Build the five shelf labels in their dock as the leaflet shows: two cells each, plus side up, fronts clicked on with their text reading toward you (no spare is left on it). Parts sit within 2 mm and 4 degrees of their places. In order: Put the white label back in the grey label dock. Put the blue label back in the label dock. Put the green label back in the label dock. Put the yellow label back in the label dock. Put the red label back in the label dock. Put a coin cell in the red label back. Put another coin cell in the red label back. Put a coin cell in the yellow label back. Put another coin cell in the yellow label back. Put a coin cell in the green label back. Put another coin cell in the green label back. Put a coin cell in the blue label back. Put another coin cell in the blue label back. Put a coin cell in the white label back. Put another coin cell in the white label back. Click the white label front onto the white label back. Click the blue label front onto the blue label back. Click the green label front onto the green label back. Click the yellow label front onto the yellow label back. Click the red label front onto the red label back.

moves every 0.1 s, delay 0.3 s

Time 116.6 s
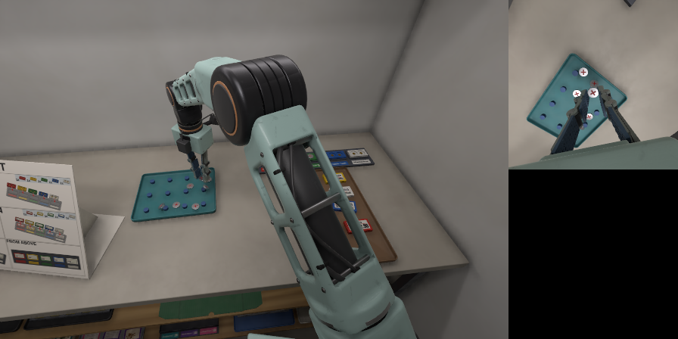C544 R465636391500600500587500450022e505532321

R550500519500516499500
R551500520500516499500
R551500520500516500500
R550500519500515500500
R551500519500515500500
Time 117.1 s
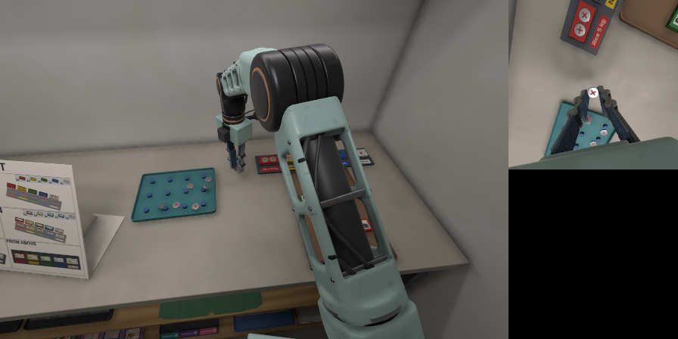C544 R492636402500600500568500427022e516531324

R550500519500514500500
R551500520501514499500
R551500520501514499500
R550500519500513500500
R550500519500512500500
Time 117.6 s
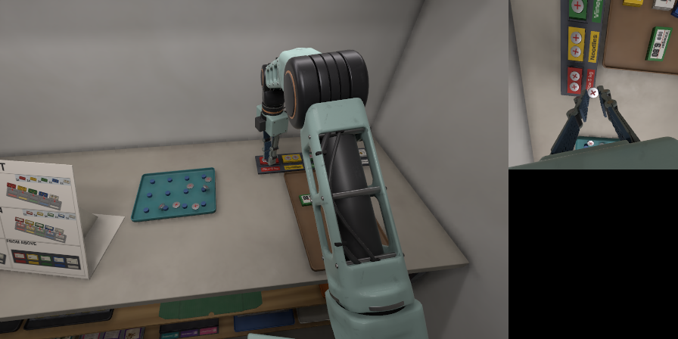C544 R520636412500600500544500410022e527535330

R550501520501511500500
R550503520501509500500
R548506518501508500500
R537513514500507500500
R523517509500504499500
